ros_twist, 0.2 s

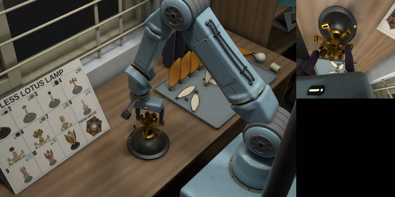R 490 63 143, 1 0 -100, 89 46 0, 71. Base. Camera -205 781 1139, 50 -54 -67, -73 -69 2

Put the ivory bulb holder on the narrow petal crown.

twist: {linear: {x: -0.001, y: 0.001, z: 0.078}, angular: {x: 0.00, y: 0.00, z: 0.00}}
gripper: {position: 0.071}
cmd_vel: {linear: {x: 0.000, y: 0.000}, angular: {z: 0.00}}
